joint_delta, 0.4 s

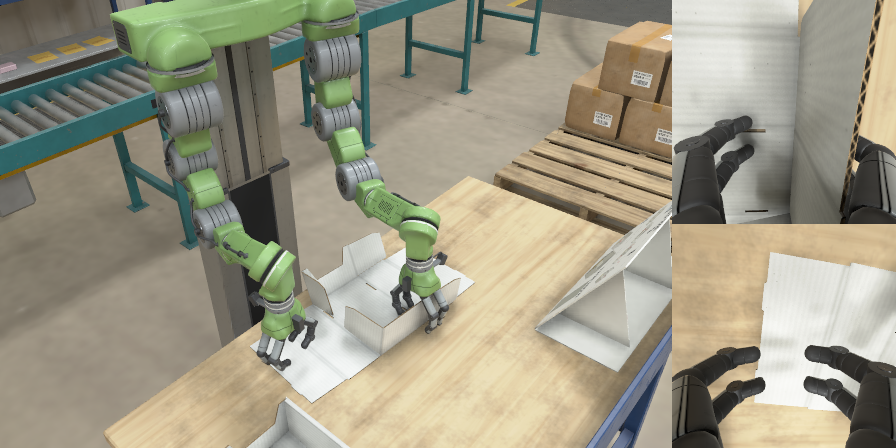R joints 9 -26 53 84 126 145 13, 407 -237 865, 0 6 -100, -20 98 6, 42, tips 18 -30 131, 18 28 130, -18 28 130, -18 -28 130. L joints -17 0 37 68 133 129 -29, 500 69 838, 3 0 -100, 100 1 3, 70, tips 18 43 145, 18 -43 145, -18 -43 145, -18 44 145. Torso joints 741. Base. Camera 1193 -727 1839, -64 52 -57, 66 75 -5

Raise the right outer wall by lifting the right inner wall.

R542540429530518487690503t500499500i500502500m500502500r500498500 L498489482517519462525501t500500500i500498501m500495502r500499500 T499 B500500500
